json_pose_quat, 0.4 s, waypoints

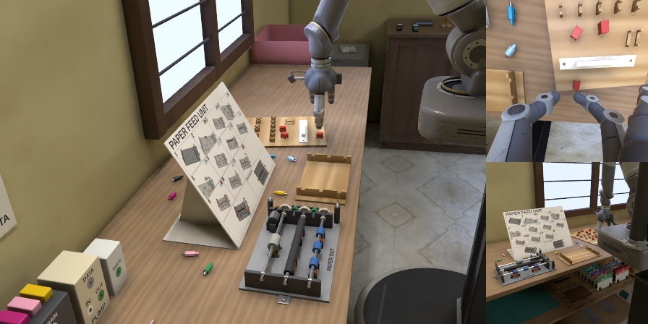R 470 -123 90, 0 -3 -100, 17 -99 3, 25, tips 0 -25 176, 30 125 157, 0 23 178, -30 125 157. Base. Camera 146 1275 686, 35 -81 -46, -93 -37 -6
{"arm": {"position": [0.470, -0.123, 0.090], "rotation": [0.014, 0.996, 0.084, 0.000], "gripper": 0.025, "thumb": [0.000, -0.025, 0.176], "index": [0.030, 0.125, 0.157], "middle": [0.000, 0.023, 0.178], "ring": [-0.030, 0.125, 0.157]}, "base": [0.000, 0.000, 0.000]}

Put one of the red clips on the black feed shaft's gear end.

{"arm": {"position": [0.476, -0.149, 0.076], "rotation": [0.018, 0.999, 0.049, 0.002], "index": [0.030, 0.124, 0.157], "ring": [-0.030, 0.124, 0.157]}}
